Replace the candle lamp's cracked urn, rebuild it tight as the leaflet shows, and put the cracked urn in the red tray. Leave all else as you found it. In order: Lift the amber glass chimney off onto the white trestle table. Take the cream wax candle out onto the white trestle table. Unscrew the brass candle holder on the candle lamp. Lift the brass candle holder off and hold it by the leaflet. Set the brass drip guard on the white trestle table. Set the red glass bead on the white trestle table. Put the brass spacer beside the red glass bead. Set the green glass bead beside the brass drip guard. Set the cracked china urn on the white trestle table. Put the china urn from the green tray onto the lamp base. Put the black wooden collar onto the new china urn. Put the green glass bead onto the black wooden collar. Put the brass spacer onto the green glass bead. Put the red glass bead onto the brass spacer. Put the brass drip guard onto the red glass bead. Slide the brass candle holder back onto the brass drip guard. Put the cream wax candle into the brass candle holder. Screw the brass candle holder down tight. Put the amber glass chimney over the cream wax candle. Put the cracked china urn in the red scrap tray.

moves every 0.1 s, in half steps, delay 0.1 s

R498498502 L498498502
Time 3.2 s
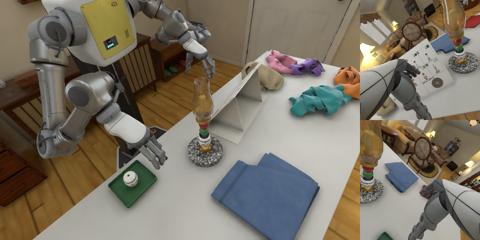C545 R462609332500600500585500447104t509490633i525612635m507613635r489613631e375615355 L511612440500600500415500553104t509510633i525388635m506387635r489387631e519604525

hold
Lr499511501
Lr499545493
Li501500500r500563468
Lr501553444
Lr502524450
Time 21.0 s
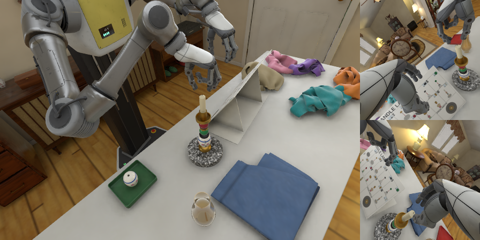C545 R510584373500600500599500484029t515528634i525573636m506573636r489544571e417578342 L531584421500600500434500575067t512491634i526407635m506407635r489456572e531575518

hold
R496520502
R496540500
R498546500
R498540500t500502500i500496500m500498500
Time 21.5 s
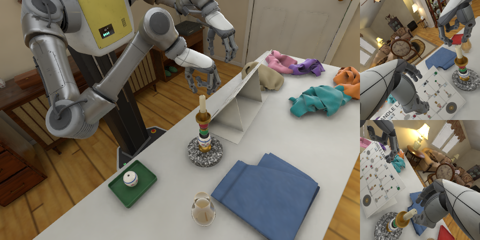C545 R510590373500600500599500484029t515528634i525573636m506573636r489544571e414581343 L531584421500600500434500575067t512491634i526407635m506407635r489456572e531575518

R498526502t501505500i500493500m500495500 L498498502
R498514502500500498500i500493499m500495500
Rt501504500i500493499m500494500
Rt501504500i500494500m500494500
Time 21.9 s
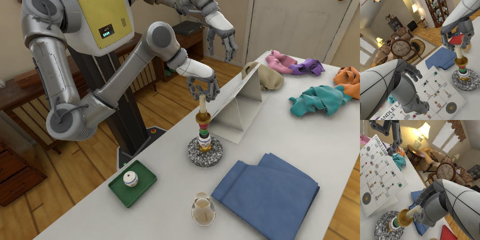C545 R510595373500600500599500484019t516532634i525566635m506569636r489544571e412584344 L531584421500600500434500575067t512491634i526407635m506407635r489456572e531575518

Rm500494500
Rt500499500i500501500m500494500
Rt500505499i500498499m500498499
Rt501510497i499496498m500498497r500500497
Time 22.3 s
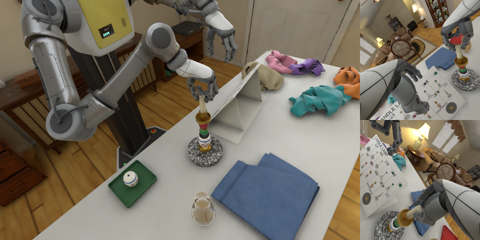C545 R510595373501600500599499484016t515531635i525564636m506563636r489544571e412584344 L531584421500600500434500575067t512491634i526407635m506407635r489456572e531575518

Rt501510498m500499498
Rt501508498m500497498r500500497
Rt501508498r500500497
Rt501508498i500495499r500500497
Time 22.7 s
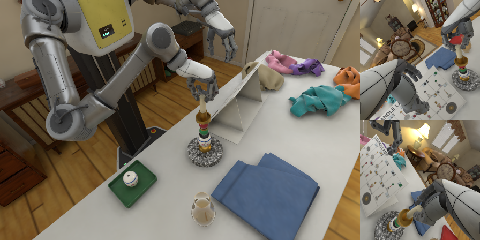C545 R510595373500600500599500484014t516534634i525564635m506565635r489544568e412584344 L531584421500600500434500575067t512491634i526407635m506407635r489456572e531575518

R498494502t501508498r500500497 L498498500500502498500t500498500i500502500m500502500
R498474502t501509498m500496499r500501497 L494500494500510498500t501495500i500506500m500505500
R496452498t501509497r500501497e515470487 L489504485500520500500t501492500i500509500m500508500
R483454483t501509497r500501497 L486506477498528500500t502490500i500511500m500510500
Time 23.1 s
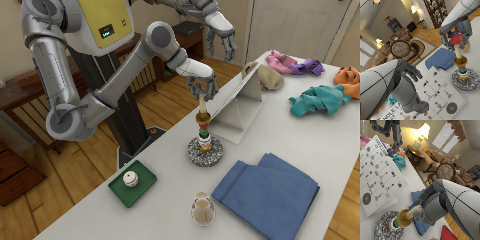C545 R510592373501600500599499484014t516534634i526563636m507565635r489544564e413581343 L531585420500600500439500579060t512487634i526411635m506411635r489456572e531574518

R469472464t501509497i498495498m500496498 L484506471498534500500t502490500i500506500m500510500
R460516449t501509498i498494498r500501498 L482506469500536500500t501487498i499506499m500506498r500500498
R456556441t501509498 L482506469500536500500t500502500i500501500m500501500r500501500
R454576441t501509498r500502499 L484508469500536502500t500502500i500503500m500501500
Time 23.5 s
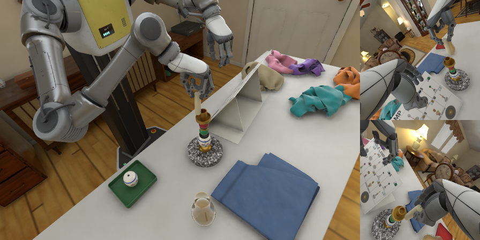C545 R503591364501600500599499484014t516534634i526563636m507564635r489545561e401581339 L528586413500600500461500592036t515474633i525421635m506422634r489456571e531573516

R454578441t501511497i499494498m500495498 L484508469498536502500t499500500i500500501m500500501r500500501
R456576443t501511497 L486508471498536500500t502475494i499511498m500511497r500499498
R456576443t501511497 L486508471498536500500t500500501i501500500m500501500r500499500
R456576443500500500500t501511497 L484506471498536500500t499500500i500502500m500501500
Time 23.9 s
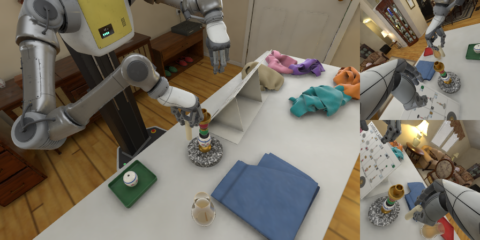C545 R494606352500600500599500485013t516534634i526563636m507564635r489547560e387585339 L525588407500600500484500599031t515471633i525424635m506424634r489456571e532571513

R454578442 L484506471498536500500t498512503i501496501m500495502
R454576442 L486508471500536500500t499505501
R456576443 L486508471500536502500
R456576445 L484506471498536502500i500499500
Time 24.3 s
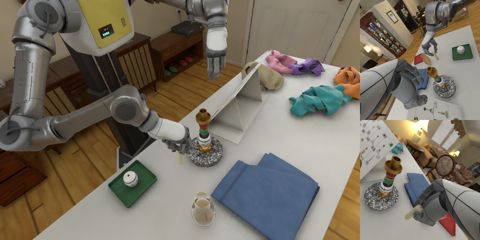C545 R483625337500600501599500485013t516534634i526563636m507564635r489547560e370587342 L521591399500600500516500599036t514475634i526424635m506423635r489456571e532568505

R458576447 L486508473498536500500
R465572457 L486506473500536500500
R474568470 L484506471500536500500
R485560483 L484506471498536500500
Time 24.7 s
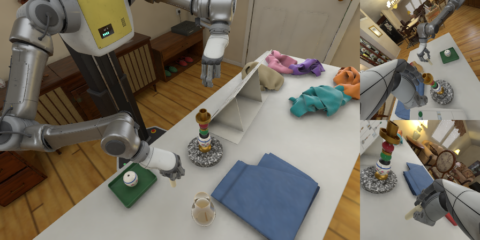C545 R476640327500600501599500485013t516534634i526563636m507564635r489547560e364588344 L518592393500600500539500592037t514476634i526423635m506423635r489456571e532566499

R492550493 L486508473500536500500
R496528502 L486508473500536500500
Rt501509498m500497499 L484506471500536500500
Rt501508498i499495498 L484506473500534500500
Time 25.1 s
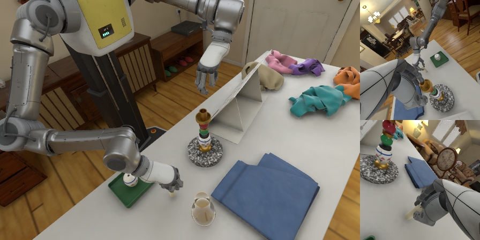C545 R474652324500600501599500485013t516534634i526563636m507564635r489547560e363592347 L515595385500600500566500575037t514476634i526423635m506423635r489456571e530562486

Rt501508498 L486506473500534500500
R500496502t501508498 L488508475498536500500
Rt501508498r500499500 L487508479498536500500
L489508483500534500500
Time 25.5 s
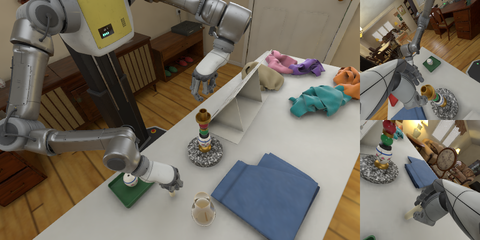C545 R474651324500600500599500485014t516534634i526563635m507564635r489547560e363592347 L512597378500600500584500554037t514476634i526423635m506423635r489456571e525558474

L491510485500530500500
L489520483500520500500
L489530485
L495520492
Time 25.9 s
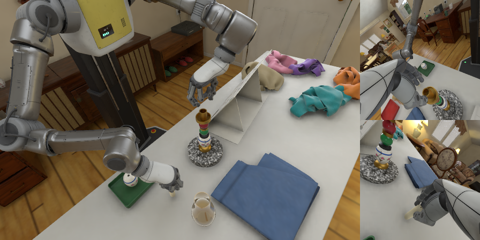C545 R474651324500600500599500485014t516534634i526563635m507564635r489546560e363592347 L510600374499600500592501538037t514476634i526423635m506423635r489456571e521557466

L498506500
hold
hold
hold
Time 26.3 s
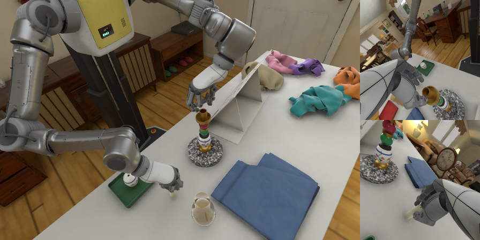C545 R474651324500600500599500485014t516534634i526563635m507564635r489546560e363592347 L509603373499600500593501538037t514476634i526423635m506423635r489456571e520558465

hold
hold
L500496504
hold
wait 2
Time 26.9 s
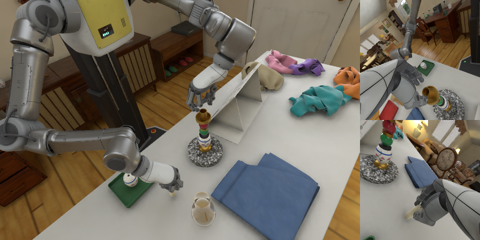C545 R474651324500600500599500485014t516534634i526563635m507564635r489546560e363592347 L510603373499600500593501538037t514476634i526423635m506423635r489456571e520558465

R498500502t502510497 L498516504
R498504502500500498500 L498532504
R498506504i499494498 L498536504
R500506504t501507499i499495499 L498532502t500497500i500501500m500502500
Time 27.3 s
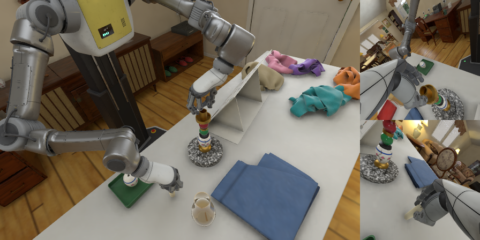C545 R474653324501600501599499485013t516534634i526563635m507565635r489546560e363592347 L509609373499600500593501538037t514476634i526423635m506423635r489456571e519560465

R500506502t500502500i500498500m500499500 L500522502t501494500i500504500m500505500
R500506502t500499500i500501500m500501500 L500512504t501494500
Lt501495500i500504500m500505500
Ri500501500m500501500 Lt501495500i500504500m500505500
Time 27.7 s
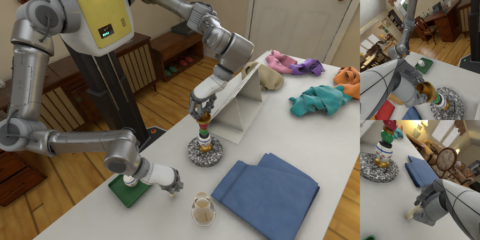C545 R474654324501600501599499485016t516533634i526564636m507565636r489546560e363593348 L510612373499600500593501538028t515471634i526427635m506427635r489456571e518562464

Rt500499500i500501500m500501500 Lt500501500i500504500m500505500
Rt500497500i500503500m500503500 Li500504500m500500499
Rt499493500i499508500m500508500r500499503 Li500505500m500500499
Rt499495500m500507500r500498506 Lt501494499i499500500m500503499
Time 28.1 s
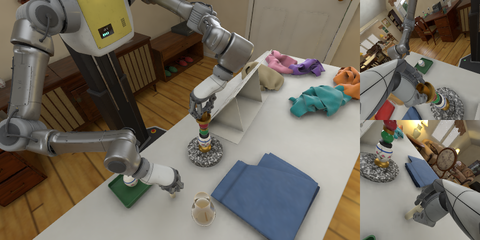C545 R474654324501600501599499485023t515529634i526568636m507569636r489546561e363593348 L509612373499600500593501538025t515472635i526431636m506429635r489456571e518562465

Rt500498500m500504500r500497507 Lt501489498i499502499m500506499r500500498
Rt500501500r500499506 Lt501489498i499503499r500500497
Rr500500505 Lt501490497i500505498m500506498r500500497
Lt501490498r500500497
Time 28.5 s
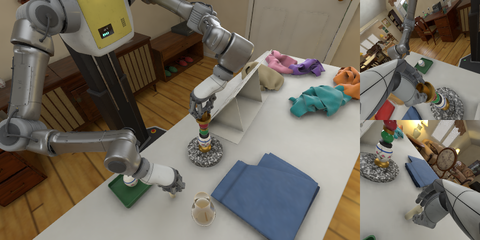C545 R474654324501600501599499485029t515528634i525573636m507573636r489543568e363593348 L510612373499600500593501538023t515469634i525430635m506430636r489456569e518562465

R498494502r500500502 L498498504500498498500t500490498r500500497
R498472502 L498498504500490498500t501488497i499505499m500507498r500500497
R500446504 L498498504500476500500t501487497r500499497
R504424504 L500498504498444500500t501488497r500499497
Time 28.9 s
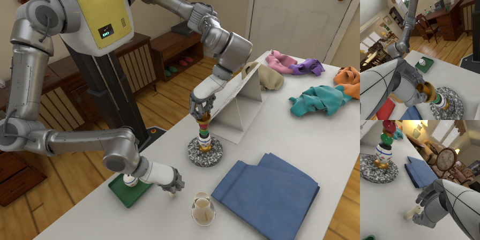C545 R474650324501600500599499485029t515528634i525573636m507573636r489544571e363592347 L509612373500600501590500543022t515469634i526431635m507431635r489456565e518563466

R508410505t500499500i500501500m500501500 L500498504498416498500t500488497r500499497
R514400503500502500500t499496500i500505500m500505500 L500498506500404500500t500489497i499504499r500499497
R520394503500506502500t499495500 L500498506498402500500t500490497i499503499m500505498
R526392502500506502500 L498500504498400500500t500492498i499503499r500499498
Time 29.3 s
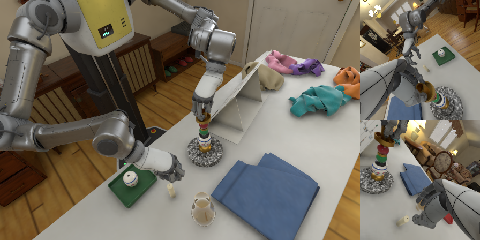C545 R477628324501600500598499482036t514525634i525577636m507577636r489544571e364583340 L510612373500600501539499592022t515468634i526430635m507431636r489454561e522574481

R528392502500506500500 L498498504498400500500t500493498m500505498
R528392504 L498498504498402498500t500492498i499505499m500506498
R526392502500504502500 L498498502498402498500t500489497i499506498m500507497
R526392502500506502500 L498498502500400498500t500488497i499507498m500508497
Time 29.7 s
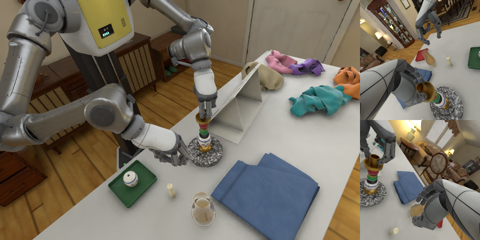C545 R483604324501600500598499479039t514523634i525578636m507578636r489544571e371573333 L510612373499600500467499594022t515469634i526430635m507431635r489454560e514586482

R526394504500506500500 L498498504500400498500t500487497e448518442
R522412504500504500500 L498498504502400498500t500486496m499508497e481474436
R516434503 L498498502502406498500t500489497i499505499m499506498e501444434
R508462503500502500500 L498498502500432496500t500497499i500502499m500502499e504446446
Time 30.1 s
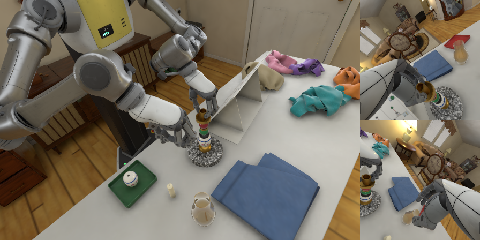C545 R488586324500600500597500475039t514523634i525578636m507578636r489544571e379565329 L509612373499600500412499547021t515469634i526431635m506431635r489454560e508583470

R502486504 L500496504502462496500t500501500i500499500m501500500e506460466
L500496504502492498500m501499500e519464487
R500498504 L500498502500522500500t500501500i500499500m500499500e535464511
L500498502500560502500i500499500m500499500
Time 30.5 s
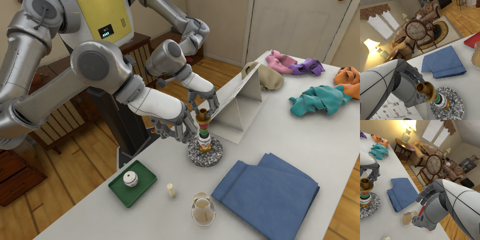C545 R488584324500600500597499475039t514523634i525578636m507578636r489544571e380564329 L509612373500600500408500539025t515471634i526430635m507430635r489454560e513575468

L500498504502592502500t500503500i500497500m500497500
L500496504500608500500t499505500i500495501m500494500r500501503
L500496504498610502500t499504500r500501506
L500496504498610502500t500502500m500497500r500501506
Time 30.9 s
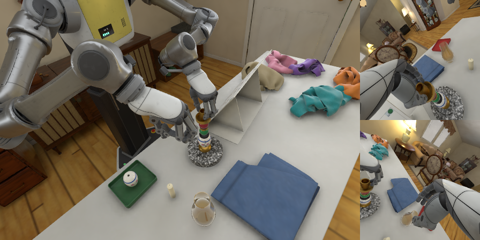C545 R488584324500600500597499475039t514523634i525578636m507578636r489544571e380564329 L509613373501600502460499591034t514475634i526425636m507424636r489455563e525569481

L500496504498610502500i499499500r500501506
L502496502498604504500r500501505
L502494502498596504500r500501504
L502494502498594502500
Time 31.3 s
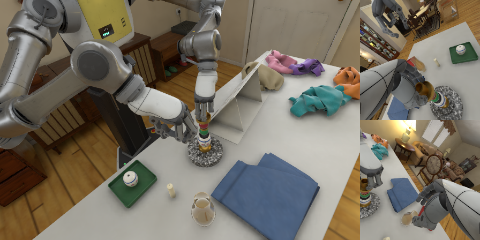C545 R488584324500600500597499475039t514523634i525578636m507578636r489544571e380564329 L510613373501600501536498593035t514475634i525424636m507423636r489456570e531554482

L500494500500596502500
L498494500500598502500
L496494500500604504500
L496496502500594504500t501496500i500504500m500504500e432484393
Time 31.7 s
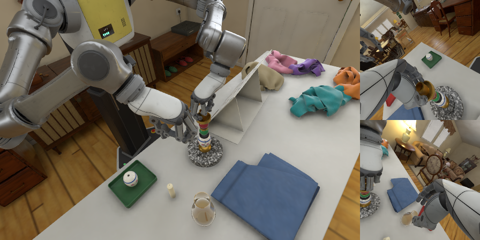C545 R488584324500600500597500475039t514523634i525578636m507578636r489544571e380564329 L510613373502600500585499553035t514475634i525424636m507423636r489456571e527551472

L494494504500562502500t501494500i500506500m500505500
L496494504502526500500i500506500m500505500
L498498506502498500500t501495500i500504500m500505500
L500498506500464500500t500495499i500503499m499502499
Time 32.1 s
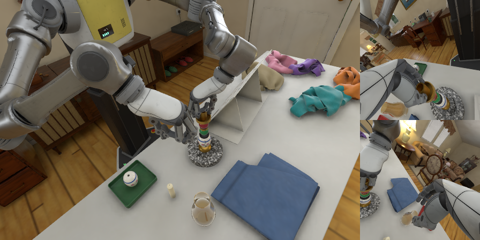C545 R488584324500600500597499475039t514523634i525578636m507578636r489544571e380564329 L509612373500600500598500520025t515471635i525430636m507429636r489456571e518548459

L502498504500424498500t501487497i499506498m499505498r500500497e551504572
L500498504500404498500t502481493i499510496m499508496
L500498506498404500500t501481493i498511496m500509496r500500497
L498498504496410502500t501482494i498512497r500500497
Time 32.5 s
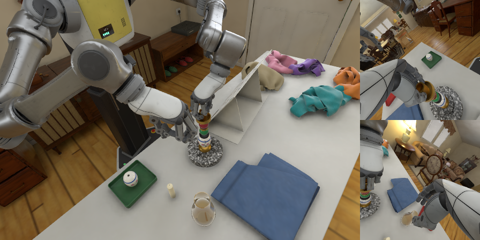C545 R488584325500600500597499475039t514523634i525578636m507578636r489544571e380564329 L510613373501600502567498574021t516467633i526430635m506431634r489456568e530548475

L498496504498412500500t501482495i498512497r500500497e519510545
L496496504498414500500t501482494r500499497
L496496504496408500500t501482494r500499497
L496498504496400500500t501481494r500499497
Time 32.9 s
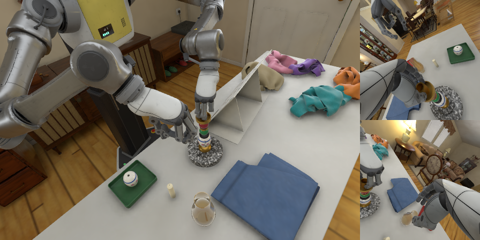C545 R488584324500600500597500475039t514523634i525578636m507578636r489544571e380564329 L510612373500600502506498600021t516468634i526431635m507431634r489455564e532553484

R498496504500500500500 L496496502498392498500t501482494r500499497
L498496502498390498500t501482494
R498498502 L498496502498390498500t501482494r500499498
L498496502500390498500t501481494m500507497e438538421
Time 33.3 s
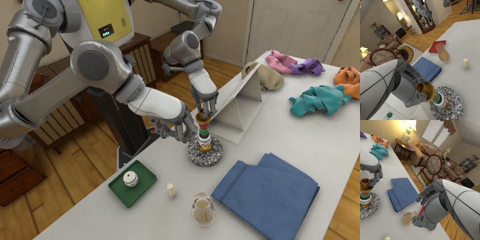C545 R488584324500600500597500475039t514523634i525578636m507578636r489544571e380564329 L509612373499600500431499573021t516468634i526431635m507431634r489454561e523567476

L498496502500406498500t500490497i499506498m500504499e445516424
L498496502500438496500t500499500i500501500m500501500r500500501e468490444
L500496502502474496500t500501500i500499500m500499500
L500496502502504498500i500499500e505482492
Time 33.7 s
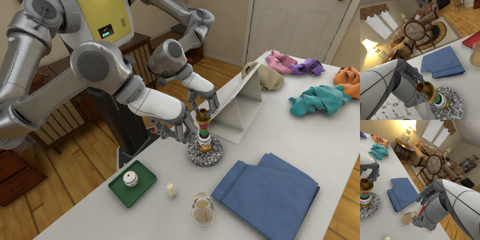C545 R488584324500600500597500475039t514523634i525578636m507578636r489544571e380564329 L509612373500600500406500533024t515470634i526430636m507430635r489454561e516568466

L500496504500536500500i500498500m500499500
L500498504500574500500t500500499m500499500
L500498504500600500500t500503500i500496500m500495500
L500498504500608502500t499504500
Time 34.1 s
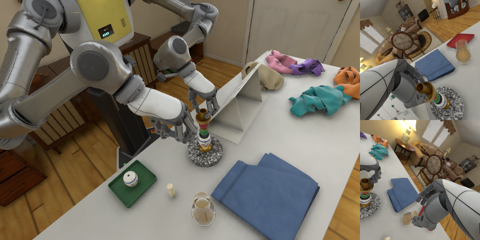C545 R488584324500600500597500475039t514523634i525578636m507578636r489544571e380564329 L509612373500600501425500566026t515471634i526428636m507429635r489454561e521565472

L500496504498610502500t500503500i500497500r500501501
L500496502498610502500i500498500r500502505
L500496502498606502500r500502507
L502496502498596504500t500500501i499499500m500499501r500502507
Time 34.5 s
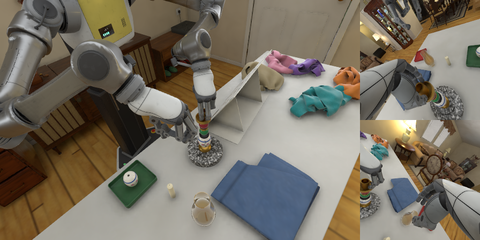C545 R488584324500600500597500475039t514523634i525578636m507578636r489544571e380564329 L509613373502600502507498600033t515474633i526424636m507425635r489456566e532551483

L504494502498586504500t500501501r500501505
L502492502500584502500
L498492502500586502500e472516448
L496496502500590502500
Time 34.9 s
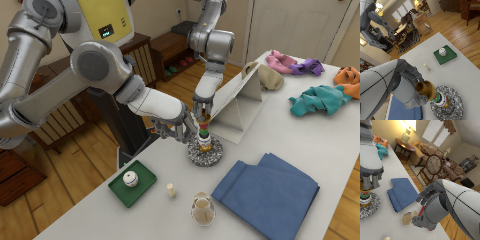C545 R488584324500600500597500475039t514523634i525578636m507578636r489544571e380564329 L510612373502600500566498575035t514475634i525424636m507424635r489457571e530545476

L498498502500600502500
L496496502502594502500t501496500i500503500m500503500r500500501
L492496503502566502500t501494500i500505500m500505500
L494498506502532502500i500505500m500505500
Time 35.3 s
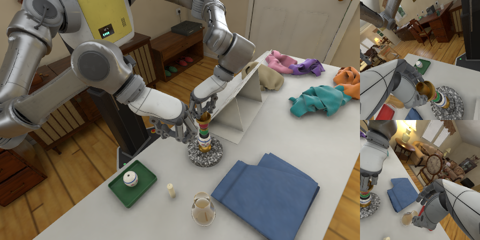C545 R488584324500600500597500475039t514523634i525578636m507578636r489544571e380564329 L510612373500600499598500521029t515472634i525426636m507426636r489457571e519547459

L498496506502500500500t500498500i500502500m500502500
L500496506500466498500t500495498i500502499m500502499r500500499
L500498504500428498500t501486496i499506498m500505497r500500497e549500568
L500498504500406500500t502478493i499510497m499509496
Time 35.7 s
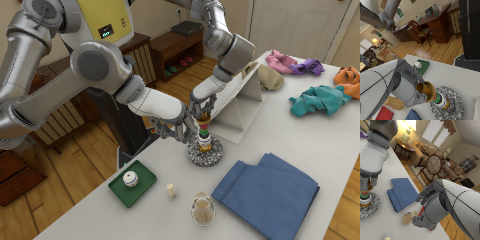C545 R488584324500600500597500475039t514523634i525578636m507578636r489544571e380564329 L510612373501600500594499535024t515469634i526429635m507429635r489457571e521548462

L498498506498404502500t502479494r500500497
L498498506498408500500t501480494i498511497m500508498r500500497
L496498504498414500500t501481494i498512497r500500497e521498546
L494498504496416502500t501481494r500500497
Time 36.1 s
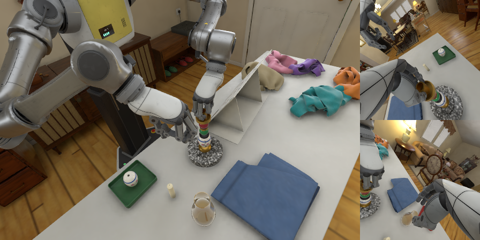C545 R488584324500600500597500475039t514523634i525578636m507578636r489544571e380564329 L510612373501600502541498591020t516467634i526429635m507431634r489457566e532544480

L494498504496412502500t501480493r500499497
L494498504498404500500t501481493r500499497
L494498502498396498500t501482494i498511497r500499497
L494498500498390498500t501482494m500506497
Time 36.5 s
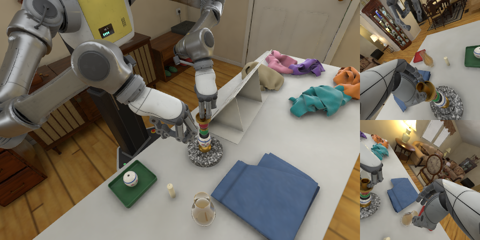C545 R488584324500600500597500475039t514523634i525578636m507578636r489544571e380564329 L510612373500600502481498598020t516467634i526429635m507431635r489456563e532553483

L496498500498390498500t501481494r500499498
L496498500500390498500t501481494e441540424
L496496500500400498500t500487497i499507498m500504499
L498496500500432498500t500497499i500502500m500501500r500500501e456512441
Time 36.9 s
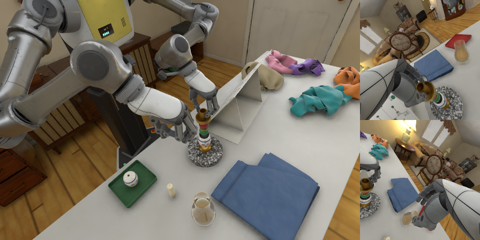C545 R488584324500600500597500475039t514523634i525578636m507578636r489544571e380564329 L509612373499600500411499545021t516468634i526430635m507432634r489455561e519567469

L498498500500464498500t500500499i500499500m500499500r500501501e479492462
L500498502500484498500t500500499
Li500498500m500499500
Lt500499500i500498500m500499500
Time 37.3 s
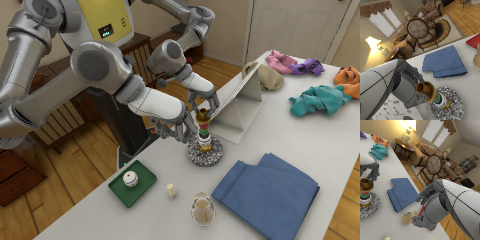C545 R488584324500600500597500475039t514523634i525578636m507578636r489544571e380564329 L509612373500600500405500530025t515471633i526429635m507430634r489456562e516566465

L498496502t500502500i500496500m500496500
Lt499503500m500495500
hold
L500498502500504500500i500499500r500501504
